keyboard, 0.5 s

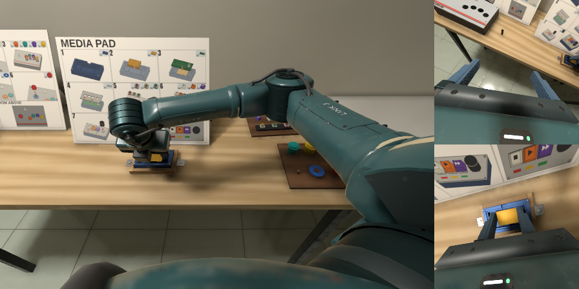R -173 419 382, -6 91 42, 100 7 -1, 43. L -517 247 74, -19 64 74, 97 1 25, 110. Base. Head -29 45. Camera 455, 0 71 71, 100 0 0

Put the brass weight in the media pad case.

R> a2 f5 s2 i6 l4 x11
